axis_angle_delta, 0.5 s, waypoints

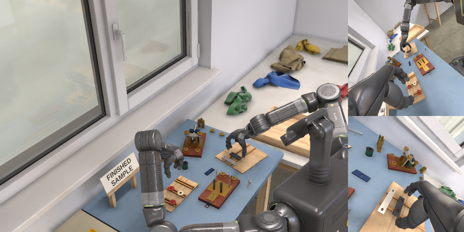R 523 -197 50, 1 0 -100, 100 0 1, 70, tips 15 4 125, 23 89 126, 6 89 125, -10 40 66, -22 39 60. L 451 255 248, 0 0 -100, -25 97 0, 39, tips 15 -20 125, 24 -74 125, 7 -74 126, -10 -40 66, -22 -39 59. Base. Camera -361 931 1167, 64 -54 -54, -67 -75 -4

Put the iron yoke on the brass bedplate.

right position: 0.1 0.1 -2.8; rotation: 0.21 -0.65 0.73 0.7; gripper: 7.0; thumb: 0.0 0.0 0.0; index: 0.0 -0.1 0.0; middle: 0.0 0.0 0.0; ring: 0.0 -0.1 0.0; little: 0.0 0.0 0.0
left position: 0.0 0.0 0.0; gripper: 3.9; thumb: 0.0 0.0 0.0; index: 0.0 0.0 0.0; ring: 0.0 0.0 -0.1; little: 0.0 0.0 0.0
